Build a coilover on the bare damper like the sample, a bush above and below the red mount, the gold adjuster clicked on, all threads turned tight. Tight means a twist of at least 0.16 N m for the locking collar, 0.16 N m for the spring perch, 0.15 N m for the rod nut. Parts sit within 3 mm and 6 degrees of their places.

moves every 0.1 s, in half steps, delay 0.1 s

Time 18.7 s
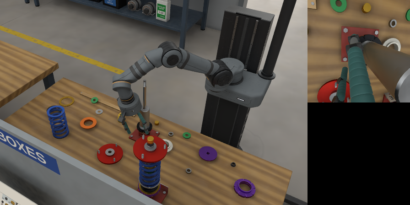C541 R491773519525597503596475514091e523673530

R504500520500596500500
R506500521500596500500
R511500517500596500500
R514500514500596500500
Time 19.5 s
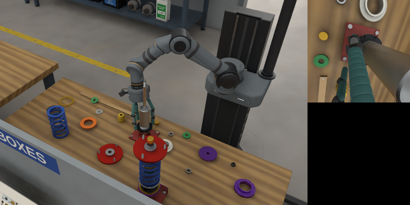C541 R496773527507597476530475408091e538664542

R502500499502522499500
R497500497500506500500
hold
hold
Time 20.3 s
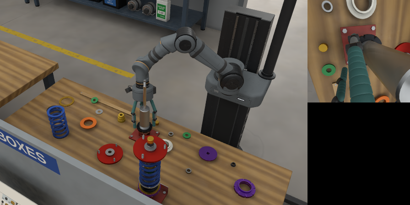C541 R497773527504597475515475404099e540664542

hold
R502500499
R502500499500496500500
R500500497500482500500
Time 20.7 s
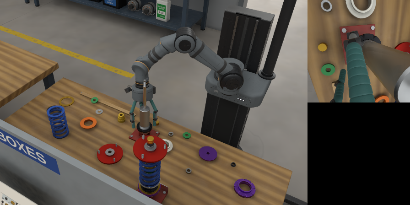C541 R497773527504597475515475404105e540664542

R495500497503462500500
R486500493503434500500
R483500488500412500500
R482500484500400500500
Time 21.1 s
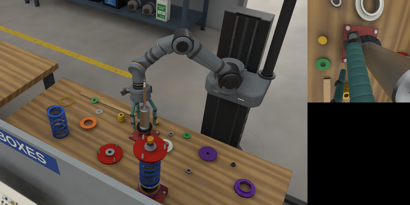C541 R495773526512597480549476416105e533667540

R484502480500396500500
R487500477500392500500
R491500476500394500500
R498500476498394501500
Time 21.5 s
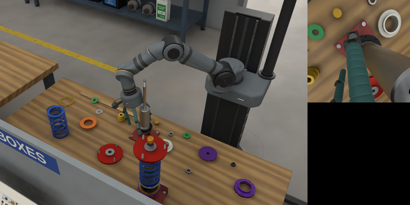C541 R492773522524597495594476476105e525672532

R503500475498394501500
R507500477500394500500
R512500477500394500500
R518500480500394500500
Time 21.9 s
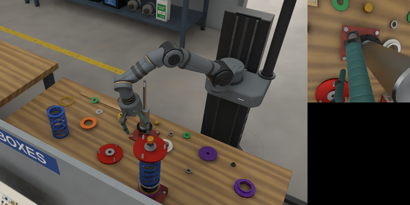C541 R492773517521597513582475551105e527672523

R520498484501394502500
R521500488501394502500
R523500494500396500500
R524498501500396500500
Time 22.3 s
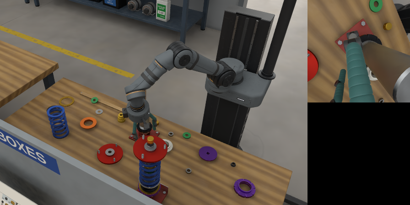C541 R497773513505597524521476595105e537665517

R524498504500394500500
R522498508500398500500
R519500510501404502484
R514500511503426500500
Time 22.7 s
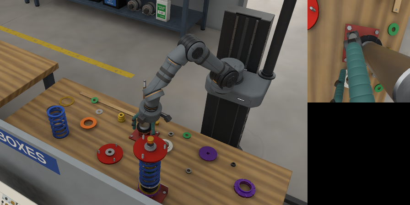C541 R501773515487597520448476582105e547656519

R511500507502450499500
R503500503500476497500
R497500500500496500500
R495500497500516500500
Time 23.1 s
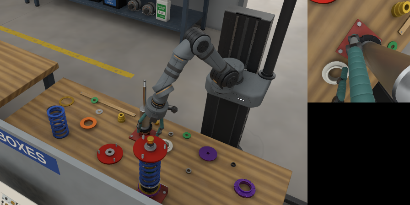C541 R504773516481597515424476560091e549653520

R492500494500536500500
R487500490500560500500
R483500488500582500500
R478500489498592501500
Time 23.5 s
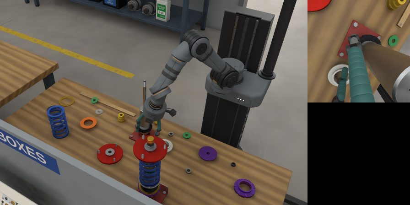C541 R502773515487597521448475582091e545658517

R477502493498596501500
R477502498498596501500
R477502501498596501500
R478502505497594503500
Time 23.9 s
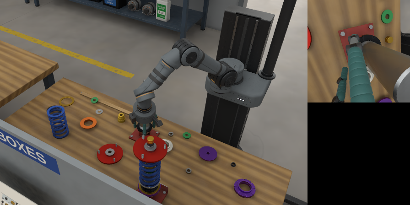C541 R497773514505597525515475595091e535667517

R479502509497596503500
R482502512498598501500
R486502514500596503500
R488502517500594503500
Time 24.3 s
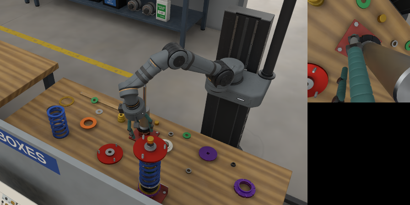C541 R493773516520597516575475561091e526672523

R492500519500596503500
R496500521498598501500
R501500520498598501500
R505500519500596500500e519492536
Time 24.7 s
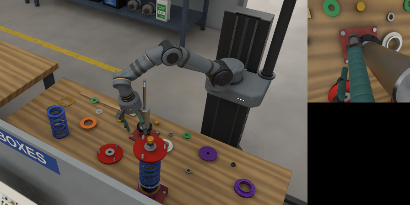C541 R491773521524597498597476495091e524671533

R510500518500594500500
R513500515500596500500
R516500513499596498500
R519500510499594498500
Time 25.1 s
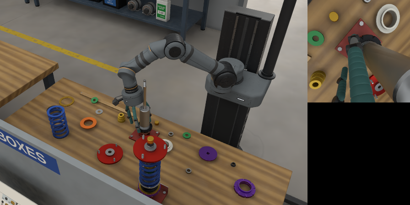C541 R493773525517597483570476433091e532668540

R519500508500588497500
R515500503502568499500
R511500501502546499500
R506500498500522497500
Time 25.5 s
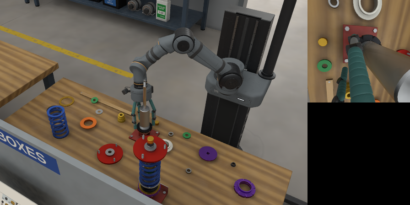C541 R497773527504597477521476405091e540664542

hold
R500500497
hold
R500500497500498500514
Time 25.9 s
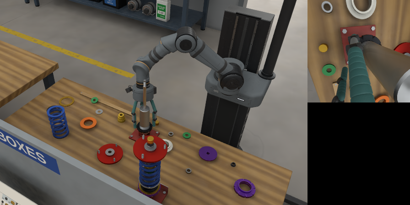C541 R497773527503597476515476404091e541664542

hold
hold
hold
R498500501500496500500
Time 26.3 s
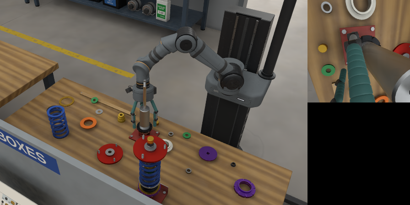C541 R497773527503597476515476404105e541664542

R497500500500482500500
R492500496500462500500
R485500494502434499500
R481502490502412499500
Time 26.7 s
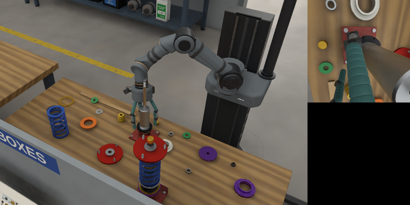C541 R496773526508597477534476409105e536666541

R482502484500400500500
R484500480498396501500
R488500479500392500500
R492502478500394500500
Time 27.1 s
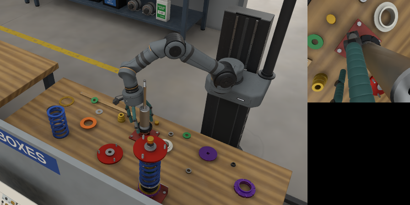C541 R492773523522597490587476458105e526671535

R497502474500394500500
R503500475498394501500
R507500477498394501500
R512500477500394500500
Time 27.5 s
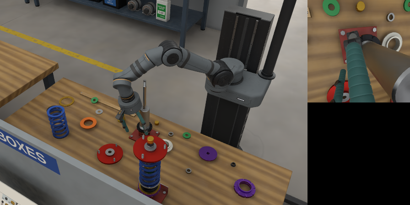C541 R492773518523597508591476534105e525672525

R515500480501396502500
R520500484501394502500
R522498489500394500500
R523498494500396500500
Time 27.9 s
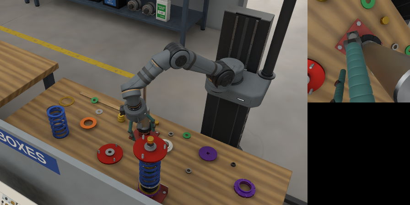C541 R495773514509597522539476589105e534667518

R523500499500394500500
R525500503500394500500
R522498508501396502500
R519498510501404502484
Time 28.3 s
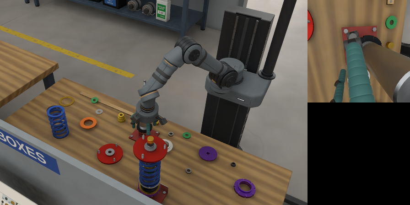C541 R501773514491597522463476590105e545658517

R514500511502426499500
R509500508502452499500
R504500505502476499500
R499500498500496500500
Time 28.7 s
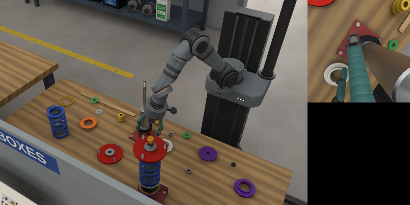C541 R503773516481597515425476562092e549653521

R496500495500516500500
R492500491500536500500
R488500489500560500500
R483500488500580500500
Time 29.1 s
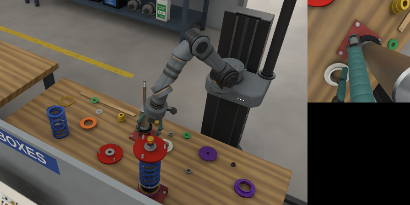C541 R503773515484597518436476573092e547656518

R478500489500592500500
R477502491498596501500
R476502496497594503500
R477502501497594503500
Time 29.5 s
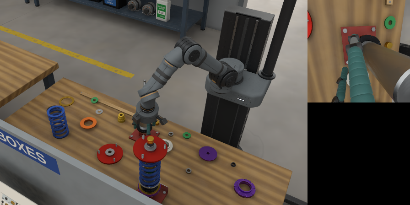C541 R498773514500597525498475597092e537664516

R477502503497596503500
R479502506497596503500
R482502510500594503500
R485502513500596503500
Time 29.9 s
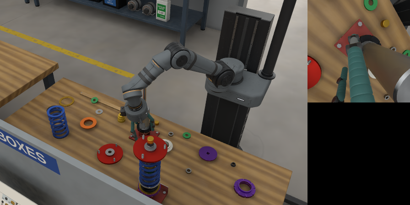C541 R494773515517597519562475574092e527671521

R487500516500598503500e484514537
R491500518498596504500
R495500519500596503500
R500500518498596501500
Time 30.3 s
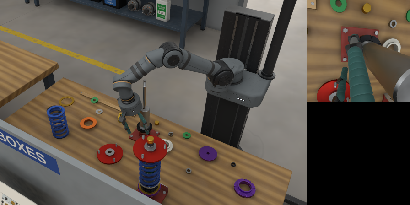C541 R492773519524597504596476514092e524673530

R504502520500596500500
R508502519500596500500
R511502517500598500500
R515500516500598500500
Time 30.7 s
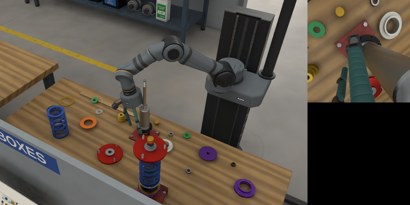C541 R493773524520597487581476447092e529670538

R517500512500594500500
R519500508500588500500
R517500505499570498500
R511500501499546498500
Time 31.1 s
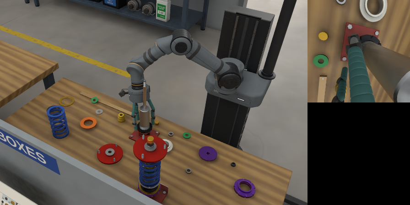C541 R496773527507597477530476408092e539665542

R506500501502522499500
R502500499502506499500
hold
hold
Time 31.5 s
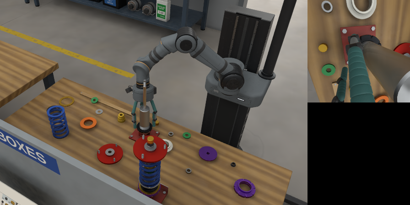C541 R497773527503597476515476404092e541664542

R502500499499500498513
hold
hold
hold
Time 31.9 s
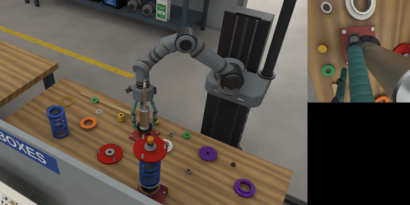C541 R497773527504597476515475404103e541664542

hold
hold
R497500500500490500500
R493500498500474500500
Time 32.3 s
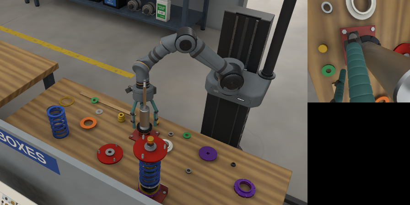C541 R497773527504597476518475405105e540664542

R488502495503448500500
R482502491501422502500
R481502487500404500500
R482500484500396500500
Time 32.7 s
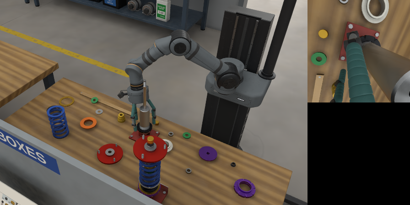C541 R494773525516597482564476427105e531668539

R486500480500394500500
R491500476500392500500
R495502475500392500500
R500502474500394500500
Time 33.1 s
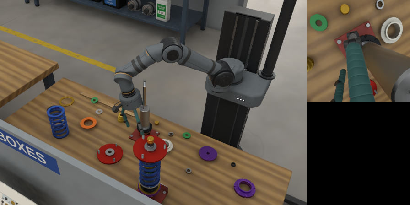C541 R492773520524597499597476496105e524672531

R504500476498396501500
R509500477498394501500
R515500480501394502500
R518500480501394502500
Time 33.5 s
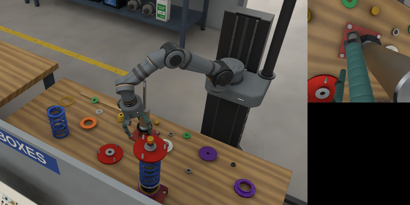C541 R493773516518597516571476566105e528671522

R520498486500394500500
R522498492500394500500
R523500497501394502500
R526500500501394502500e559464490
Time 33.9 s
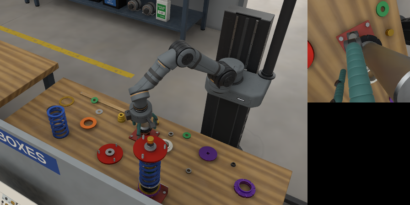C541 R498773514500597524502476597105e538664516

R525498505502396499500
R522498511502398499500
R516500513500412500484
R510500510500438500500
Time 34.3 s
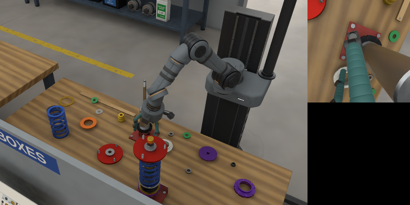C541 R503773515484597517435476572104e548656519

R507500505500466500500
R503500503502486499500
R496500498500506500500
R495500494500524500500
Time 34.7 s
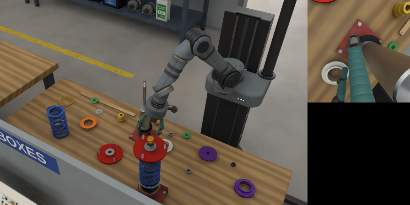C541 R504773516481597515425476562091e550654520

R490500490500548500500
R484500487500572500500
R480500488500588500500
R477500491500594500500
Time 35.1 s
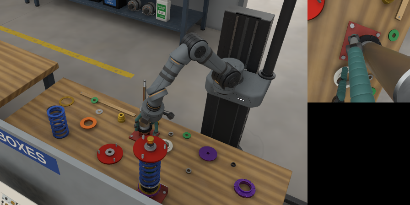C541 R501773514491597523463475590091e545660516

R477500493498596501500
R476500499498594501500
R478500502497594503500
R479502506498596504500
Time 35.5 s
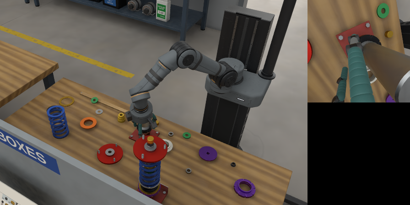C541 R496773514509597523532475591091e534668517

R480502511500596503500
R485502513500594503500
R487500516500594503500
R491500518500596503500
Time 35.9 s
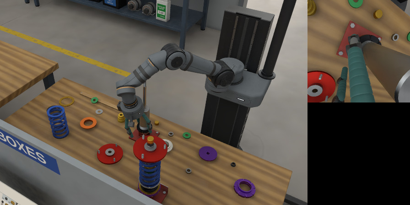C541 R492773517522597512584475547091e525673524

R495500519500598503500
R498500520498596501500
R504500520500596500500
R508502519500596500500
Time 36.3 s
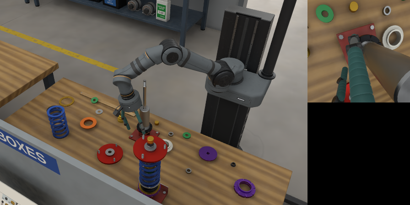C541 R492773522524597495595476479091e525672533

R511502517500596500500
R514500514500596500500
R517500512500596500500
R520500509499594498500
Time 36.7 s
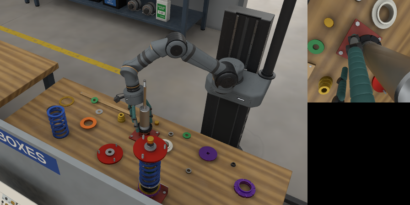C541 R494773526513597480557476421091e533668540

R518500506499578498500
R514500501502556499500e537494501
R507500499502532499500e524498498
R503500497500512500500
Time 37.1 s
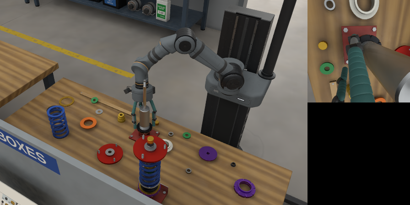C541 R497773527503597476517476404091e541665542

R500500497499502498500
R500500497
hold
R500500497500498500514
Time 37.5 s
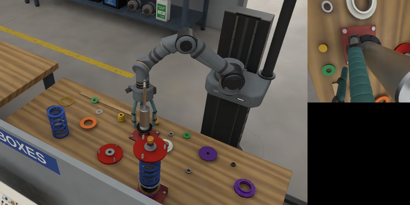C541 R497773527504597476515476404091e541665542

hold
hold
hold
hold
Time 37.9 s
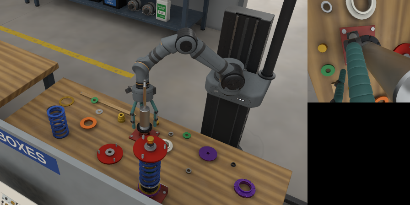C541 R497773527504597476516476404105e541665542

hold
R500500500500492500500
R494500499500474500500
R486500496500448500500
R482502491502422499500
